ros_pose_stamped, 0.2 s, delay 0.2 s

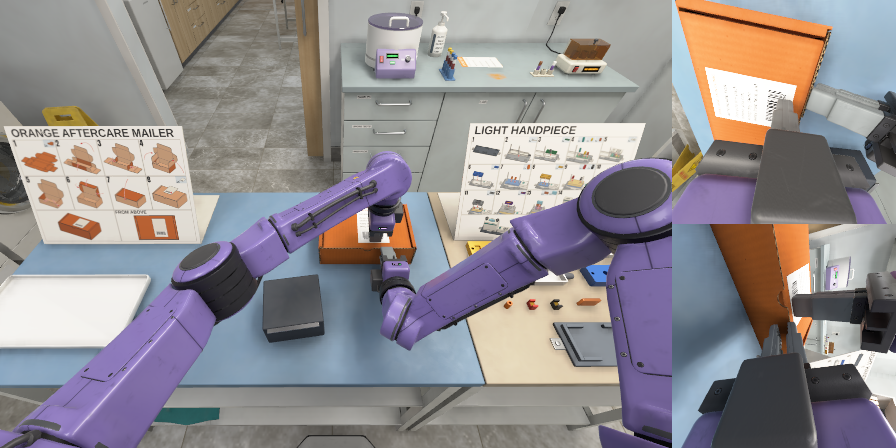R 527 -119 65, 93 -1 -37, 37 0 93, 12. L 571 -95 80, 11 -1 -99, -99 2 -11, 0. Base. Head 0 49. Camera 128 0 630, 66 0 -75, 0 -100 0
right_pose: {position: {x: 0.5274, y: -0.1188, z: 0.0647}, orientation: {x: 0.588, y: 0.584, z: 0.394, w: 0.397}}
right_gripper: {position: 0.0122}
left_pose: {position: {x: 0.5713, y: -0.0950, z: 0.0805}, orientation: {x: -0.700, y: 0.712, z: -0.042, w: 0.038}}
left_gripper: {position: 0.0000}
base: {forward: 0.0000, left: 0.0000, turn_left: 0.000}
head: {pan: 0.001, tilt: 0.849}

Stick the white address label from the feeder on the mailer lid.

right_pose: {position: {x: 0.5072, y: -0.1285, z: 0.1047}, orientation: {x: 0.614, y: 0.606, z: 0.355, w: 0.360}}
right_gripper: {position: 0.0643}
left_pose: {position: {x: 0.5730, y: -0.0470, z: 0.1232}, orientation: {x: -0.697, y: 0.713, z: -0.069, w: 0.034}}
left_gripper: {position: 0.0433}
